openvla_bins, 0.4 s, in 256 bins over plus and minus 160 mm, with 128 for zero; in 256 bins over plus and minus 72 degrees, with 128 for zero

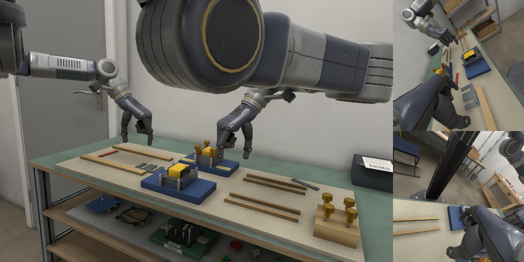R 98 67 684, -4 97 23, -90 6 -43, 45, tips 15 6 124, 15 89 125, 7 44 74, -10 40 66, -22 39 60. L -188 29 819, -4 97 22, -97 -9 23, 46, tips 15 -5 125, 15 -88 125, 6 -44 74, -10 -40 66, -22 -39 60. Base. Camera 329, 4 -97 -23

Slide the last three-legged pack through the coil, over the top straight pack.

189 133 143 127 175 139 122 128 128 128 128 128 128 128 128 128 128 128 128 128 128 128 155 142 123 127 143 132 120 128 128 128 128 128 128 128 128 128 128 128 128 128 128 128 128 128 128
